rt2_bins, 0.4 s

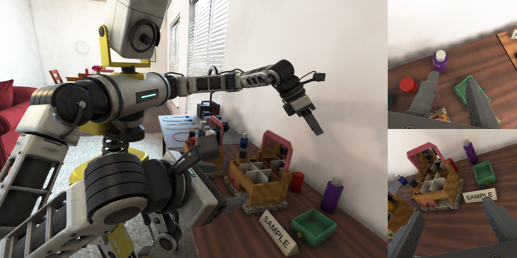R 405 -182 261, 41 83 -38, 81 -52 -27, 77. L 611 173 302, 64 4 -76, 7 -100 0, 36. Base. Camera 459 -486 473, -34 88 -33, 92 38 5

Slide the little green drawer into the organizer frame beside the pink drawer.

0 173 172 85 91 132 130 135 135 181 125 128 122 87 171 128 128 128
